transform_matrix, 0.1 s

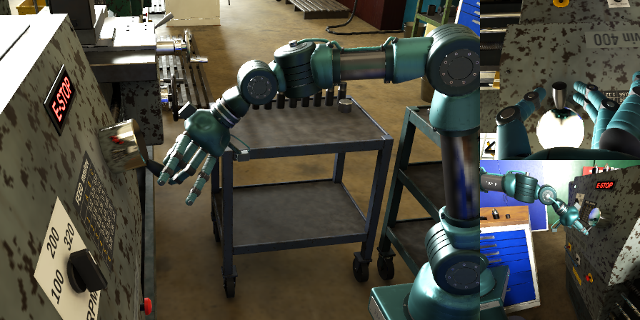R 638 -129 1195, 71 0 -70, 0 100 0, 44, tips 0 -33 144, 35 102 129, 12 30 147, -12 30 147, -35 102 129. Camera 640 715 1685, -15 -86 -49, -99 17 1
matrix: -0.703 0.001 0.711 0.638 0.003 1.000 0.002 -0.129 -0.711 0.004 -0.703 1.195; gripper: 0.044; thumb: 0.000 -0.033 0.144; index: 0.035 0.102 0.129; middle: 0.012 0.030 0.147; ring: -0.012 0.030 0.147; little: -0.035 0.102 0.129

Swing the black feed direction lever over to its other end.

matrix: -0.701 0.001 0.713 0.651 0.004 1.000 0.002 -0.129 -0.713 0.004 -0.701 1.195; gripper: 0.036; thumb: 0.000 -0.029 0.144; middle: 0.012 0.025 0.147; ring: -0.012 0.024 0.147
